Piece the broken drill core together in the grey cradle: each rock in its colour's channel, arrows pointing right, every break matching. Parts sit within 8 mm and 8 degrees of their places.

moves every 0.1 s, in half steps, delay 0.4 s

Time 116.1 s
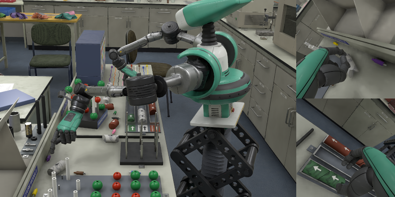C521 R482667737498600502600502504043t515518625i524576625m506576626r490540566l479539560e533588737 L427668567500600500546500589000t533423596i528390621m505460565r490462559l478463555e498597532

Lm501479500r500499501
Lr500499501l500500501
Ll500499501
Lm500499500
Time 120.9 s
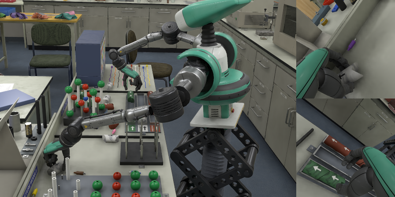C521 R482667737498600502600502504043t515518625i524576625m506576626r490540566l479539560e533588737 L422683553500600500591500459031t515475624i523430625m506430625r491460560l479460554e519604519

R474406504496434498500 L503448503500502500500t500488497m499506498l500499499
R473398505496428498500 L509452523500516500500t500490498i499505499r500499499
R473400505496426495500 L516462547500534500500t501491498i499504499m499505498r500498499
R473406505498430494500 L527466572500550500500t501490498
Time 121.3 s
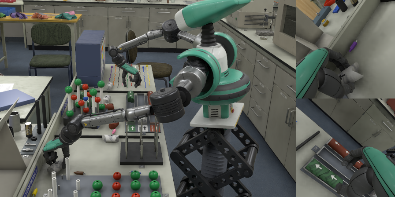C521 R480661738498600500598502521043t515518625i524576625m506576626r490540566l479539560e533585737 L422679553500600500591500459031t515476624i524430625m507430625r490460558l479459552e520604519

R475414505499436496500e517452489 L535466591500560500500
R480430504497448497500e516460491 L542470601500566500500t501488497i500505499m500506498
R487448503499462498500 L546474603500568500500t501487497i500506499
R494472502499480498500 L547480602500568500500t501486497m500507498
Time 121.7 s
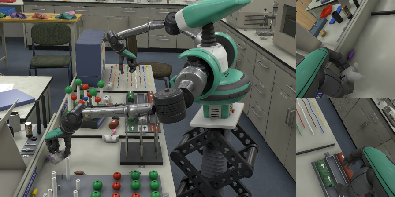C521 R475643738500600497579502561043t515518625i524576625m506576626r490540566l479539560e535575735 L424671558500600500586500449032t515476624i523430625m506430625r490459556l478459551e521604518

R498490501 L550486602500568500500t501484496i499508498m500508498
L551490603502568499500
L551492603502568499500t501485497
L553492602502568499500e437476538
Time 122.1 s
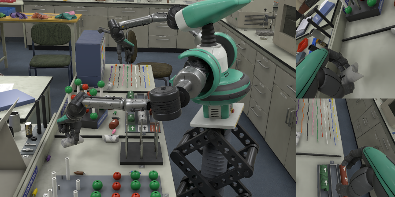C521 R471628739504600496551502586043t515518625i524576625m506576626r490540566l479539560e538567733 L432666577499600500555500417031t515476624i524430625m506430625r490457556l478459551e518603519

L551494601500568500500e435476547
L550496599500566500500t501486497i500506499m500507498
L554500601499566498500t501487497i500505499m500506498
L551500601500566500500t501488497
